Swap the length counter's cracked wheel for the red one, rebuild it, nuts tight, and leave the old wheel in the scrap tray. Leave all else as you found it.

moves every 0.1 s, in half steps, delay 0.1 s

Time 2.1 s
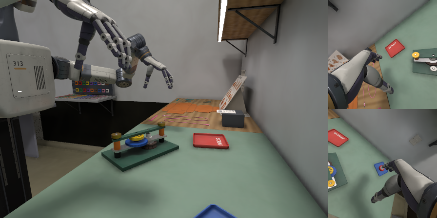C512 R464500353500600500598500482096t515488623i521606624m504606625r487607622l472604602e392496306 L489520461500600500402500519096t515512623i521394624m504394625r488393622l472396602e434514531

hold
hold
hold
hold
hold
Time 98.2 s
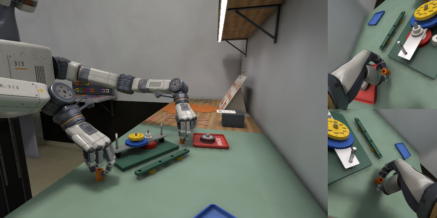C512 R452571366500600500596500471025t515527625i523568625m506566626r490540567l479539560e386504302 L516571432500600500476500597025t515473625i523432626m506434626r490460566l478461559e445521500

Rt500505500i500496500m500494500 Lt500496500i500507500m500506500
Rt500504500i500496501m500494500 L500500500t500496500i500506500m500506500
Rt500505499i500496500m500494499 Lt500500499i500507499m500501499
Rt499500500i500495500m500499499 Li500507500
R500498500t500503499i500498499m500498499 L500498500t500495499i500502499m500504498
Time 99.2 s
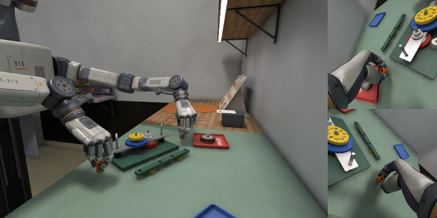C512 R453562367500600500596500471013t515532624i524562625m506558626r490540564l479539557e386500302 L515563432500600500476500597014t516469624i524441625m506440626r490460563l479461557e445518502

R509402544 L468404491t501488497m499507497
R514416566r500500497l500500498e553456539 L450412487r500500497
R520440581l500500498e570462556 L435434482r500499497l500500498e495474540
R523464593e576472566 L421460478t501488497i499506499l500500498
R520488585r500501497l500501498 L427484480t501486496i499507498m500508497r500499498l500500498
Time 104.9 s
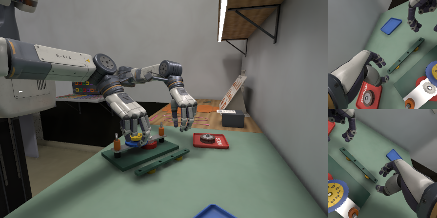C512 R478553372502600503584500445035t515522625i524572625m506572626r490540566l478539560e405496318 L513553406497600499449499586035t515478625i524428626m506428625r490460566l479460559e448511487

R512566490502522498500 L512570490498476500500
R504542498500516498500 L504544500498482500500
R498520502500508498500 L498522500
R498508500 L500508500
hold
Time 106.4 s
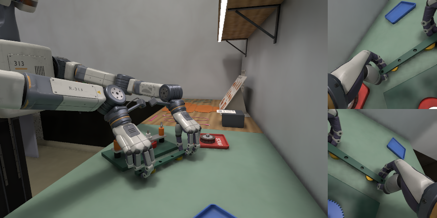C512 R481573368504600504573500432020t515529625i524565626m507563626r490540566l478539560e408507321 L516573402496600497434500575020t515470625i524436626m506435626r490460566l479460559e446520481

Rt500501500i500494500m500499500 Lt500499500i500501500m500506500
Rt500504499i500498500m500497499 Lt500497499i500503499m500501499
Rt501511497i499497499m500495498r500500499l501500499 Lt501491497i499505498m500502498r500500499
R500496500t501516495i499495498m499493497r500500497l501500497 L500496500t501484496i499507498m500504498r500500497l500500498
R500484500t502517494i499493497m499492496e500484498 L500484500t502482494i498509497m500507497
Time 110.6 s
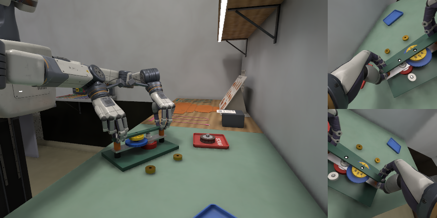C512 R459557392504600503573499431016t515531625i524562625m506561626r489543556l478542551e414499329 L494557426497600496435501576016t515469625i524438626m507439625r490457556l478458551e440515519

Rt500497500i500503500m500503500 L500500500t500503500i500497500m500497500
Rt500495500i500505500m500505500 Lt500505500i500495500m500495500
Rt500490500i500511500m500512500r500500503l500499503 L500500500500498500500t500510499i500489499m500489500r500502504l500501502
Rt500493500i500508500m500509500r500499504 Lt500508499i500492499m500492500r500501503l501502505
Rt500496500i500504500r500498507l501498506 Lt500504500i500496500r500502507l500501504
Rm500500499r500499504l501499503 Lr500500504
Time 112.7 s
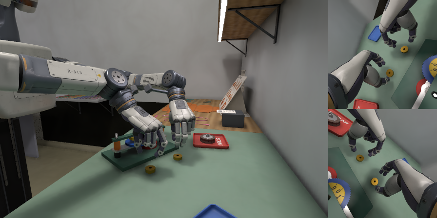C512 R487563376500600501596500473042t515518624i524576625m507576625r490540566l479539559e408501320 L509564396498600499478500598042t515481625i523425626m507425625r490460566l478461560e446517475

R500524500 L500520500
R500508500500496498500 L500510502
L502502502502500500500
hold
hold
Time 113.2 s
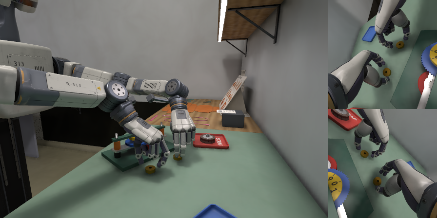C512 R487570376500600500598500482042t515518624i524576625m507576625r490540566l479539559e407505320 L509570396500600500487500599042t515481625i523425626m507425625r490460566l479461560e445519470

hold
R498512502 L498512502
R498524502t500506500i500495500m500496500e502508504 L498524500t500494500i500505500m500505500
R498530502e502508504 L500530500
R500522500t500506500i500495500m500496500 L500522498t500494500i500506500m500505500
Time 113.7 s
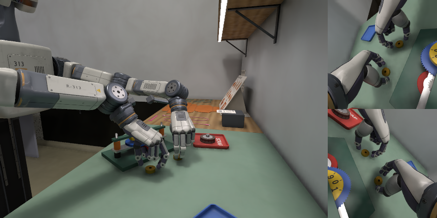C512 R487572376500600500598500482041t515519625i524575625m507575625r490540566l479539559e407506320 L509572396500600500487500599040t515480625i523426626m507426625r490460566l479461560e445520470

R500514500t500505500i500495500m500496500 L500514500t500495500i500506500m500505500
R500504500t500505500i500495500m500496500 Lt500495500i500506500m500505500
Rt500504500i500495500m500496500 Lt500495500i500506500m500505500
Rt500502500i500495500m500496500 Lt500499500i500501500m500501500
Rt500504499i499498500m500499500 Lt500492498i500503499m499503499r500500499l500500499
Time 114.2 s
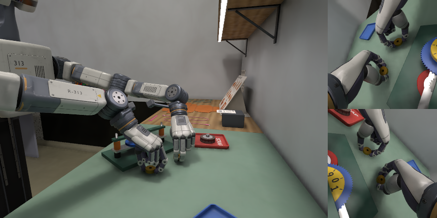C512 R487575376500600500598500482026t515527625i524567626m507569625r490540566l479539559e407507320 L509575396500600500487500599026t515474625i524434626m507433626r490460566l479461560e444521469

R500498500t501511497i499496499m500497499r500500498l500500498 L500498500t501485496i499506498m499505498r500500497l500500497
R500492500t502518495i498494498m499494498r500500497 L500492500t502481494i499509497m499508497
R500480500500488500500i499492497m499493497l501500497 L500478502500488500500r500500497
R500464500500468500500t501517495i499490497m500491497r500500497 L500464502500464500500i499510498m500510497r500500497l501499498e512490558
R496450502500450500500m500491497r500500497l501501498 L498452506500444500500t501483495i498510497m500510496l501499498e514480576
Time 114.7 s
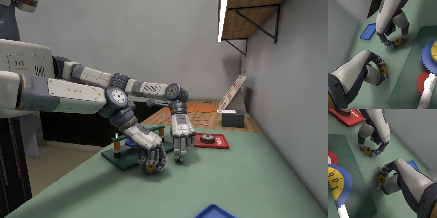C512 R487573376500600500599500485023t515529624i524566625m506568625r490540563l479539557e407506320 L509573396500600500484500599023t515471624i524435625m506433625r490460563l479461557e445520471

R492438504500438500500i499491498l500500498 L494440506498434500500r500500497l501499498e514466572
R486434506500432500500r500500497l500500498 L492434510498430500500r500500497l500500498
R482434508500432500500 L490434516500428500500
R474438515502432500500r500501497l500501498 L487438524500428500500i499509498m500509497r500499497l500500498
R468442517502432500500 L485444532500428500500
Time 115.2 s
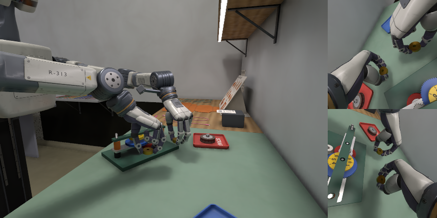C512 R484557377500600500591500541023t515529624i524565625m506568625r490540559l479540554e400498312 L507557399500600501430500572023t515472624i523436625m506434625r490460559l479460553e448510488

R461450521500430500500 L481450541498426502500
R453460525500432500500r500501498l500501498e494498496 L477458547498426502500r500499499l500499499e502484512
R447472529500430500500 L474468555500426502500e500476516
R443478532500430500500 L472478559500426502500e500472514
R443486532500432502500r500502499 L472484559502428500500r500499499l500499499
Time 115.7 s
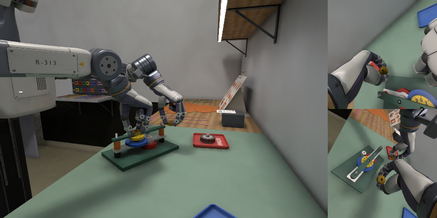C512 R474547383500600500557500582023t515529624i524565625m506568625r490542557l478541551e398497311 L502547409500600500402500522023t515472624i524436626m506433625r490459557l478459552e448505493

R443496532500434502500 L472494557502430502500
R449498529500436500500 L475500553500432502500
R457504523498442500500 L479504545500438502500
R466508517498446502500 L483508532502444502500
R478512511500452502500 L487512520502450504500e501502474
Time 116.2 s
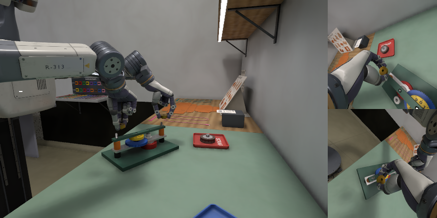C512 R460545391501600500499500600023t515529624i524565625m506568625r490543556l478541551e402502315 L496545424501600499409501459023t515472624i524436626m506433625r490458556l478458551e448503493

R488512504500466502500 L492516510500462502500e503490474
R496512502500484500500e508504510 L498512502e504484486
R498510502 L500510500e502490492
L500502500500500502500
R500504500
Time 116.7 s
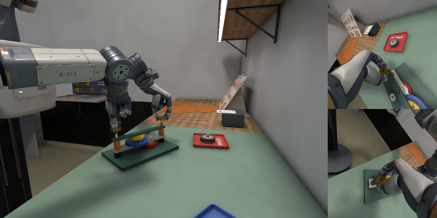C512 R458548392500600500478500598023t515529624i524565625m506568625r490543556l478541551e404503317 L495548426501600500420500440023t515472624i524436626m506433625r490458556l478458551e449501490

hold
hold
hold
hold
R498500500 L500502500
R498502498 L500506500
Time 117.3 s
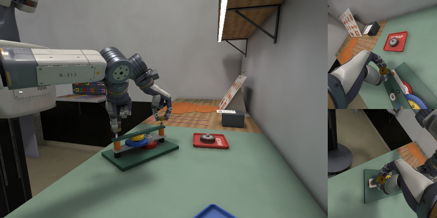C512 R458548392500600500479500598023t515529624i524565625m506568625r490543556l478541551e404503317 L494548426500600500420500440023t515472624i524436626m506433625r490458556l478458551e449502490

R500510498 L500510500
R500514498 L500514500
R500510500 L500510500
hold
hold
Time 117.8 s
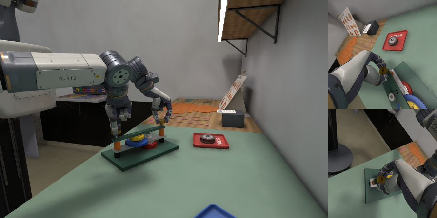C512 R458551392500600500479500598023t515529624i524565625m506568625r490543556l478541551e404504317 L494551426500600500420500440023t515472624i524436626m506433625r490458556l478458551e448503490

R500506500 L500504500
R500512500 L500510500
R500512500 L500512500
R500508500500508500500 L500508500500506500500
R498504500500544500500e473490473 L498502500500544500500
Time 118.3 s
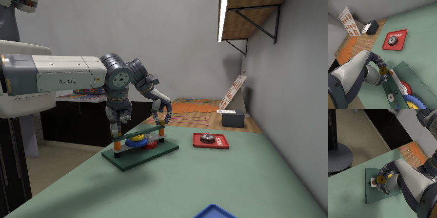C512 R458553392500600500479500598022t515529624i524565625m506568625r490543556l478541551e404505317 L494553426500600500420500440023t515472624i524436626m506433625r490458556l478458551e448504490

R498502500500584500500 L498500500500584500500
R498500502500596500500e453460455 L498500500500596500500
R500500502500590500500 L498500500500590500500e484494580
R500500502500584500500 L498500500500586500500
R500500502500580500500 L498500502498582500500
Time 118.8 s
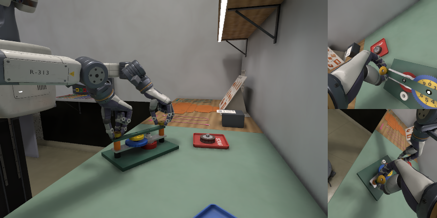C512 R457553392500600499545501589022t514529624i525565625m506568625r490543556l478541551e396499309 L494553426500600501400500504023t515472624i524436626m506433625r490458556l478458551e446503506

R500502502500578500500e496464498 L498500502498578500500
R500502502500578500500 L500500502498576500500e485490542
R500502502500582500500 L500500502500580500500
R502500500500584500500e529494523 L500500502500582500500
R502500500500586500500t504516495i498492497m500490496 L500500502500584502500i498510496r499499500
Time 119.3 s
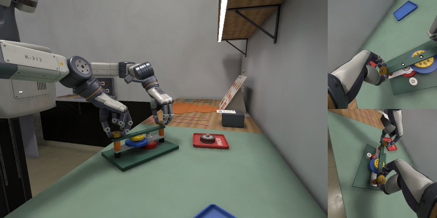C512 R457553392500600500592500540022t514529624i525565625m506568625r490543556l478541551e395492309 L494553426501600501426500567023t515472624i524436626m506433625r490458556l478458551e442502518

R502500500500586500500 L500500502498584502500
R502500502500586500500e556500556 L500500502498584502500
R502500502500590500500 L502498502500590500500e513546456
R504500500500598500500 L502500502500600500500
R504500500500596500500t501511497i499495498m500495498e556506574 L500500502500598500500t500488497i499507498m500506498
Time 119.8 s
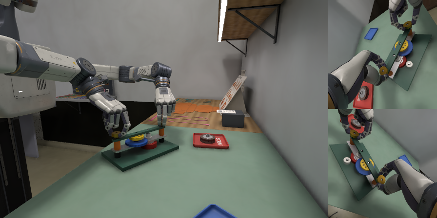C512 R458553393500600500594500465023t515529624i524565625m506567625r490543556l478541551e407492320 L494553427500600500493500600023t516472624i523435625m506434625r490457556l478458551e443508515

R502498498500560500500t500503500i500499500m500499500 L500498500500560500500t500497500i500502500m500501500
R500498498500512500500t500499500i500502500m500502500 L500498498500512500500t500502500i500499500m500498500
R500498498500454502500t501497500i500504500m500504500 L500498498500454500500t499503500i500496500m500496500
R498498500500414502500t501494499i500507500m500506500r500499501l500500501e452492437 L500498498502414500500t499506500i500493500m500493500r500501501l500500501
R498500498500402500500t500494499r500498504l500499504 L498500498500402500500t499506500i500493500m500495500r500502503l500502504
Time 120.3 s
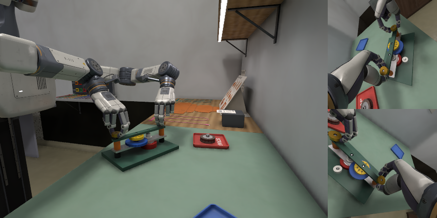C512 R458553393500600500588500452029t516525625i524567625m506570625r490543556l478541551e413493327 L494553427500600500507500600029t516475625i524432625m506431625r490457556l478458551e445511508

R496500498500406500500t499495500m500502501r500499503l500499503 L498498498498408500500t499504500i500495500r501503504l500501503
R498500498500408500500t500498500r500498506l501498505e442500442 L498500498498410500500i500498500r500501506l501502505e491492528
R500500500502408500500r500499504l501500503e447490451 L500502498500410500500l500500503e494514510
R500500500502406500500t500501500r500500504l500500503e455484463 L500502498500406500500i500501500r500501503l500500503
R498500498502410500500r500500503l500500502 L502500498500410500500r500500502l500500502
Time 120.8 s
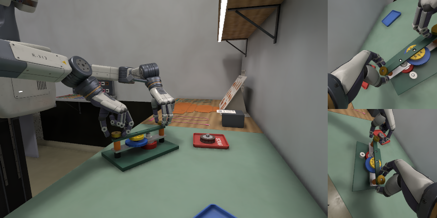C512 R458553392499600499595501531038t515520624i524572625m506573626r490541562l478540557e399491312 L494553426500600500432500574039t515480625i524426625m506427625r490459563l478460557e441509519

R500498498502416500500 L504498498500416500500t500499500r500500502
R502500498502422500500r500500502 L502500498500422500500r500500502
R504500500502424498500r500500502l501500501 L502500498500422500500r500500502l501500501
R502500500502422498500e510552504 L502502500500420500500
R500500500502420500500t500502500i499499500m500497499l501499501e520576513 L502502500502420500500t500496500i500503500m500503500l501501501e509502462
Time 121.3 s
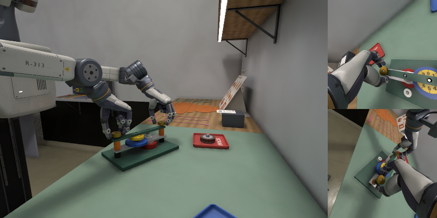C512 R458553392500600499551501586037t515520624i524572625m506573626r490541566l479540559e395492308 L494553426500600499401500510037t515479625i524427625m506427625r490460566l478460559e444510510

R500502498500410500500t500504500i499496500m500494499 L502502500502412500500t500494500i500505500m500505500
R500502498500398500500t500504500m500495500 L504500498502400502500t500494500i500505500m500505500
R500500500500416500500t500504500i500496500m500496500 L500502498502416502500t500494500i500505500m500505500
R500500500502456500500t500504500i500497500m500501500 L500502500502456500500t500500499i500505500m500505500
Ri500497500 L498500502500488500500i500505500m500501500
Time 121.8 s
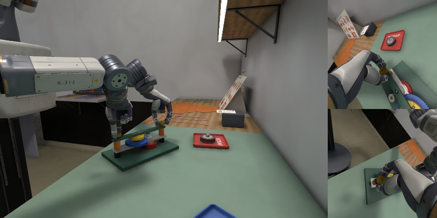C512 R458553392500600500480500598028t515525624i523568625m506568625r490541566l479539559e403506316 L494553426500600500419500442026t515473625i524433626m506432626r490460566l479461559e448512491

Rt500504500i500496500 Li500506500
Rt500501500i500501500m500499500 L498500500t500495499i500502499m500503499
R500500500498510500500t500505499i500499500m500496500r500500498l500501499 L500502498500510502500t501489498i499505498m500507498r500500498l500500499
R500500500498548500500t500507498i500498499m500495499r500500497l500500497 L500502498500548502500t502483496i498508497m500509497r500500497l500500497
R500500500498586500500t500507498i500496499m500496499e453478455 L498500500500588500500t501488497i499506498m500507497l501500497e492492582
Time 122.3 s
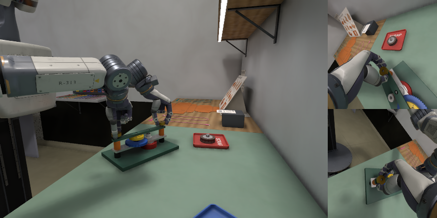C512 R458553392500600500484500599026t515527624i524567625m506568625r490541566l479539559e404506317 L494553426500600500417500444024t515473624i524436625m506434626r490460565l479461559e448512490

R498498502500598500500t501508498i499496499m500495498r500500497l501500497e451460453 L496500500500598498500r500500497
R500498502502592498500t502509498i499495499m500494498r500500497 L498500500500592500500t500487497i499506498r500500497l501499498
R500500502502586498500t502510498i499495499l501501498 L498500500500586500500t500485496i498508498m500508497l501500498
R500498500502582500500r499500497l500500498e486464490 L498500502498584500500t500484496i498509498m500509497r500500497l500500498e482496563
R500500502500580500500m499494498l500500498 L498500502498580500500l500500498
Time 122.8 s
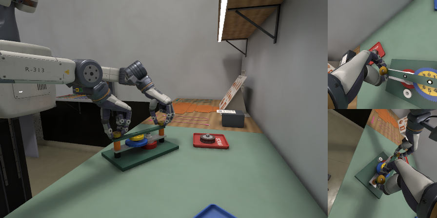C512 R457553392500600500559500580024t515528624i524566625m507568625r491540561l480540555e394498308 L494553426500600501402500521023t516472624i524436625m506434625r490460561l479461555e445511509

R500500502500582500500i499495499r500500497l500500498e510476510 L500500502498580500500r500499497l500500498e485488544
R502500500500586500500t502511497r500501497l500501498 L500500502500584500500i499509497l500499498
R502500500500590500500t502512497i499494499m500493498 L500500502500588500500
R502500500500592500500t502511497l500501499 L500500502498590502500r500499498l500499499
R502500500500592500500t501510497m500494498r500501499l500501499e556498554 L500500502498592502500
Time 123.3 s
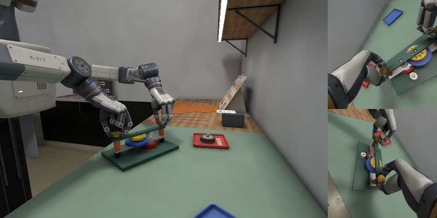C512 R457553392500600500598500519023t516529624i524566625m506568625r490541557l479540552e398494311 L494553426500600501442500581023t516472624i524436625m507434625r490459558l479460552e441510519

R504500500500594500500 L502500502500594500500
R504500500500600500500i499495498r500501499l500501499e564496576 L502500502500598500500t499484496r499499499l500499499
R502500500500602500500t501509498i499496499m500495499 L502500500500602500500t499486496i499507498m499508497
R502498500498574500500t500504500i500499500m500498500 L500498500498574502500t500494499i499503499m500503499r500499500
Rt500499500i500501500m500501500l500499501 Lt500501500i500499500m500499500r501501500l500501501
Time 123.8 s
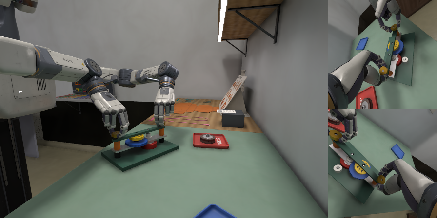C512 R458553393500600500580500440024t515528624i524566625m506567625r490542556l478542551e412494327 L494553427500600500521500598023t516472624i524436625m506434625r490458556l478458551e445513508

R500498498500474500500t501498500i500503500m500503500r500500501 L500498500500474500500t500503500i500497500m500497500e497494522
R498498498500426500500t501496499i500506500m500505499 L500498498502426500500t499504500i500495500m500495500
R496500498500404500500t501495500i500507500m500505500r500499504l500500502 L498500500502404500500t499506500i500492500m500494500r500501502l501501502
R496500500500402500500t500495500m500503500r500499504l501498503e438496428 L498500498500404500500t499504500i499492500r499501506l501502503
R498500500500404500500t500498500i500502500l501499505 L500500498498406500500i499496500m500498500r499500505l501501505
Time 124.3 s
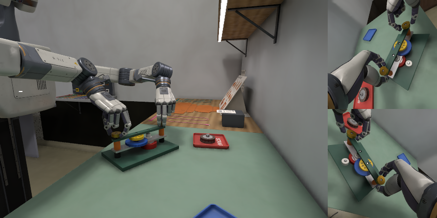C512 R458553392500600500599500485037t516521624i524573625m506573625r490541560l478540553e405494318 L494553427500600501471499596037t515479624i524427625m506427626r491460559l479461553e442511516

R500500498500406500500r500500502l501499503 L500500498498408500500r500500504
R498502498502406502500r500500502l500500502e449486455 L500500498500408500500i500501500r500500502l500500502
R498500498502408500500t499500500l500500502 L502500496500410500500i500501500r500500502l500500502
R500498498502414500500r500500502 L502500498500414500500r500500502
R502500498502420500500r500500502 L502500500500420500500r500500502l500500502
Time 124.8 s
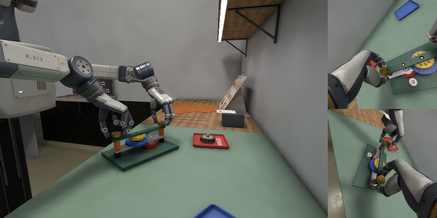C512 R457553392500600499584501554037t515521624i524573625m506573625r490541562l478539557e396492309 L494553426500600500416500554038t515479624i523427625m506427626r490460563l478461558e442508518

R502498498502422500500l500500502 L502500500500422500500r500500502
R502498500502422498500r500500502e508540504 L502500498500422500500
R500500500502420498500e516568512 L502502498500420500500e511504460
R500502498502414500500t500504500i500495500m500495500r500499502e527578523 L502502498502414500500t500495500i500505500m500506500
R500502498500402500500l501500500 L502502498502402502500
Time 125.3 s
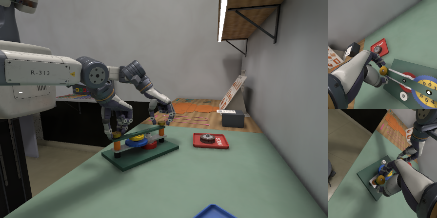C512 R457553392500600500530500595037t515521624i524573625m506573625r490541565l478539559e396499309 L494553426500600499401500488038t515479624i523427625m506427626r490460566l478461559e446508506

R500502500500404500500t500504500i500495500m500495500 L500502498502406502500t500495500i500505500m500506500
R500502500500438500500t500503500i500495500m500500499 L500504500502440500500t500496500i500505500m500506500
Rt500503500i500495500m500501500 L500500500500476500500t500496500i500505500m500501500
Rt500503500i500495500 L498500500500496500500t500501500i500505500m500500499
Rt500504501i500501500 Li500506500
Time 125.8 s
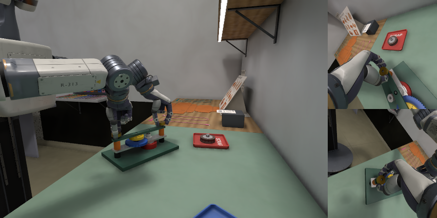C512 R458553392500600500478500598027t515526624i524566626m506569625r490540566l479539559e404508317 L495553426500600500420500440026t515474625i524435626m506432626r490460566l478461559e448509490

R500500500500502500500t500502500i499498500m500499500 Lt500495499i500503499m500506498
R502500500500534500500t501506499i499496499m500497499r500500497l500500498 L500500500500534502500t501487497i499506498m500509498r500500498l501499498
R500500500500578500500t501506498i499494499e459480457 L498500500500578502500t502481495i498508497m499511497r500500497
R498500500500600498500t501508498i499492498m500495499l500500497e449462449 L496500502500600500500t501486497i499507498m499508498l501499497
R500500502500596498500t501509498i499491498m500494499r500500497 L496500502500596498500t500488497i499506498m500507498r500500497
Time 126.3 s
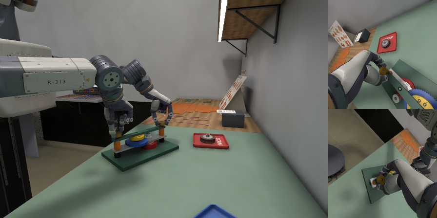C512 R457553392500600500513500599024t515528624i524566626m506569625r491540564l479539558e400506313 L494553426500600500405500470022t516472624i524436625m506434625r490460563l479460557e447509496

R502500502502588500500t501511497i499491497m500493498l501501498 L498500500498588500500t498486496i499508497m500508497r500500497l500500498
R502500500502584500500t501513497i499491498r500500497l501501498e484462488 L498500500498584500500t498485495i499509497m500510496l500500498
R500500500500580500500t501512497i498492498r500500497l501501498 L500500502498580500500t498484495r500500497l500500498e484498554
R500500500500580500500l500500498 L500500502500580500500l500499498
R502500500500584500500r499500497l500500498 L500500502500584502500r500499497l500499498e487484536
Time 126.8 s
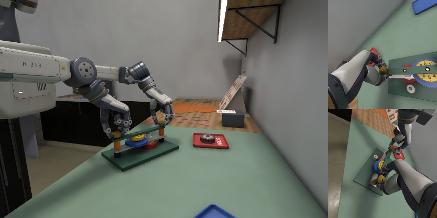C512 R457553392500600500581500559023t515528624i524564626m507568625r491540560l479540554e394495308 L494553426500600501413500549022t516472624i524436625m506434625r490460559l479460554e443508516

R502500500500590500500l500500498 L500500502498588500500
R502500500500592500500r500501498 L500500502498590500500i498508498l500499498
R502500500500590500500r500501499l500501499 L502500502498590500500r499499499
R502500498500590500500l500501499e556494556 L502500502500590502500
R502500498500594500500r499501499 L502500502500592502500
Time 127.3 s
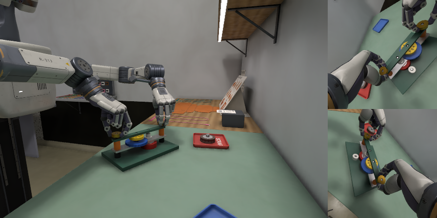C512 R458553393500600501600500493023t515528624i524564626m507568625r490541557l479541552e402496315 L494553426500600500466500594022t516472624i524436625m506434625r490459557l478458551e442509518

R502500498498602500500 L502500502500600502500r500499499
R502500498498588500500t500506498i499495498m500497499r500501500 L502498502498588500500t499491498i499504499m500506498
R500498498498548500500t500501500i500499500m500499500r501500501 L502498500498550500500t500499500i500501500m500501500r500501500
R498498498500496500500t500499500i500503500m500502500e498492498 L502498500500498500500t500502500i500498500m500498500r500501501e502492500
R498498498500444500500t501497500i500505500m500505500r500499500e469486457 L500498498502444502500t499504500i500496500m500496500e489492544
